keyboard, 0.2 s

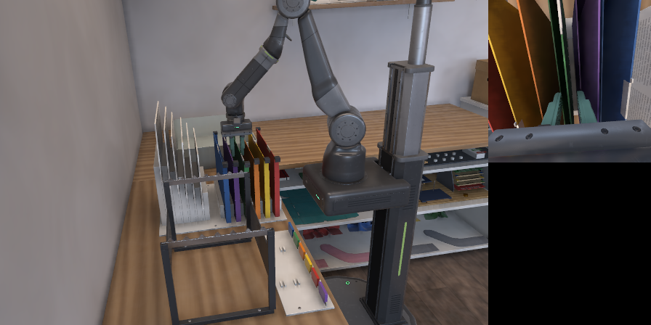R -50 552 1382, 0 100 0, -99 0 -17, 24. Base. Camera 766, -2 40 92, 100 5 0

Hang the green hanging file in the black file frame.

> a1 f1 x24
